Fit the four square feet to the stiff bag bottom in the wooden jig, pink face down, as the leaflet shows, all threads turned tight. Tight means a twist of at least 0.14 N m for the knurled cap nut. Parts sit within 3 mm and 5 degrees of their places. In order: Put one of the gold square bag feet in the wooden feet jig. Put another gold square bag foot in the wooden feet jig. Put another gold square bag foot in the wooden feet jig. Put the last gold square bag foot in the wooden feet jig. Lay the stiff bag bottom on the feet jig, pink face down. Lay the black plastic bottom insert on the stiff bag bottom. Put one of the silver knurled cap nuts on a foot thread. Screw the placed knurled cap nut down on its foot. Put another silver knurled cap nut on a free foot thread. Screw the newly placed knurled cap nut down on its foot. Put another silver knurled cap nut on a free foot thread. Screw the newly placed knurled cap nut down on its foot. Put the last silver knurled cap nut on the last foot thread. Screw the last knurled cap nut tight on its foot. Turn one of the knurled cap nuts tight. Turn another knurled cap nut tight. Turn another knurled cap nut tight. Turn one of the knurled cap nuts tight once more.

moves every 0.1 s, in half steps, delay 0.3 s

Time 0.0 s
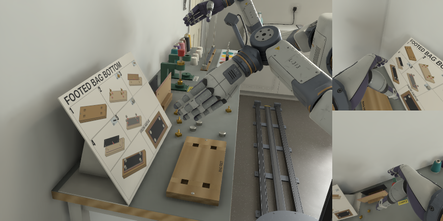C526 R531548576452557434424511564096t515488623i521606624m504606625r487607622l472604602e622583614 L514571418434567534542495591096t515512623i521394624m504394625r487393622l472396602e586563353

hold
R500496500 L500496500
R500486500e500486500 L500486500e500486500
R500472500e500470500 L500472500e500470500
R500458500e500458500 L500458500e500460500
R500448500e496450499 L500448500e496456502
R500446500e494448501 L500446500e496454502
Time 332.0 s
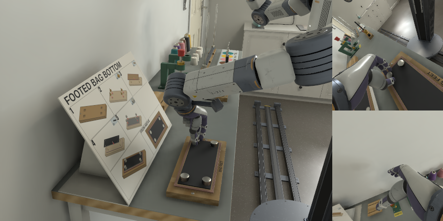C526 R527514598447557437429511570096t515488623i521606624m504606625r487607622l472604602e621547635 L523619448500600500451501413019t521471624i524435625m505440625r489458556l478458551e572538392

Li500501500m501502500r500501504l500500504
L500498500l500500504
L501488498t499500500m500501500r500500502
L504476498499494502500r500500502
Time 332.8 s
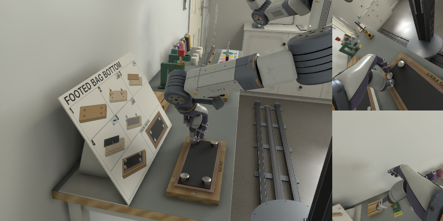C526 R527514598447557437429511570096t515488623i521606624m504606625r487607622l472604602e621547635 L524616447500600500453500412027t515474624i524432625m506432625r490460565l478461559e573536391

L547510492503436500500e565482447
L534516496503460500500
L516520500500482500500
L504520498
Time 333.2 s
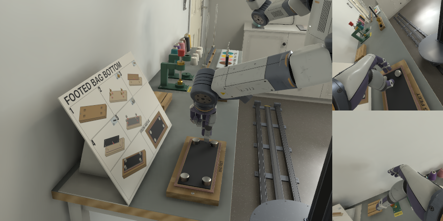C526 R528514598447557437429511570096t515488623i521606624m504606625r487607622l472604602e621547635 L533614445499600499495499400027t515474624i524432625m506432625r490460566l478461559e587532377

hold
L498504499
hold
hold
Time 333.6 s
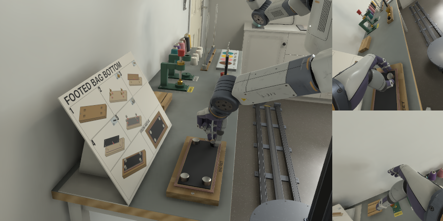C526 R527514598447557437429511570096t515488623i521606624m504606625r487607622l472604602e621547635 L537618445500600500513500401027t515474624i524432625m506432625r490460566l478461559e592531373

hold
Lt500494500i500506500m500506500
L501500498t500497499i500502499m500502499
Lt501487497i499507498m500506498r500499498l501500499
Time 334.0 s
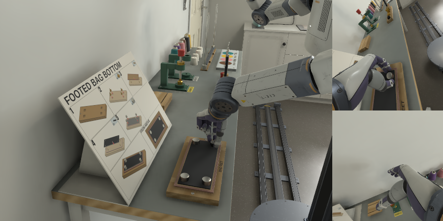C526 R528514598447557437429511570096t515488623i521606624m504606625r487607622l472604602e621547635 L537618444500600500513500401027t515474624i524432625m506432625r490460566l478461559e592532374

L503500500t500501500i500505500m500505500r500499500l501500500
Li500502501m500503501
L502500501501502498500t500497499i500499500m499500500r500500501
L500500500501512498500t502484495i499504498m499505497r500500498l500500498
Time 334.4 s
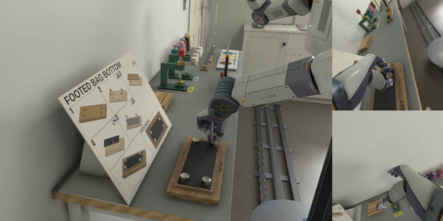C526 R528514598447557437429511570096t515488623i521606624m504606625r487607622l472604602e621547635 L537618444500600500513500401017t515469623i523437624m506437624r490460565l479461559e592532373

L501502498500522500500t502482495r500500497
L500500500500526500500t501488497i499503499m500504498l500500497
L499500502500528500500t500487496i499505498m500506497r500500497
L499500502500528500500t500484495i499506498m500508497r500500497l501500498
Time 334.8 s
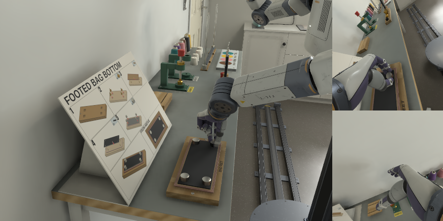C526 R528514598447557437429511570096t515488623i521606624m504606625r487607622l472604602e621547635 L537619444500600500508500400015t515469623i523439624m506438624r490459565l479460558e592532374

L499500502500528500500t499483494i499508497m500508496l501499498
L499500502500528500500t499479492i499509497m500509496r500500497l501499498
L499500502500528500500t499476490i499510496m500510495l500500498e480498515
L499500502500528500500t499474489i499511496m500511495r500499497l500500498
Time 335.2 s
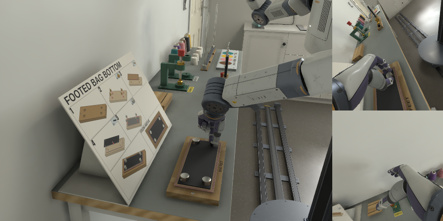C526 R527514598447557438429511570096t515488623i521606624m504606625r487607622l472604602e621547635 L537619444500600500488500401014t517468624i523439624m505439624r490460561l479460556e589534376

L499498502500526500500l500500498
L500500503500528500500i498512496r499499498
L500500503500528500500r499499498l500499499
L500500503500528500500
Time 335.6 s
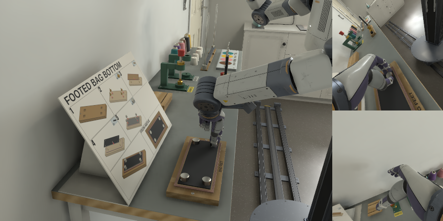C526 R528514598447557438429511570096t515488623i521606624m504606625r487607622l472604602e621547635 L537619444500600500468500405013t517467623i524439624m505439624r491459558l479460553e585534379

L500500503500528500500
L500500503498528499500t497475489r500499499l500499499
L500500503498528499500
L500500503500528500500
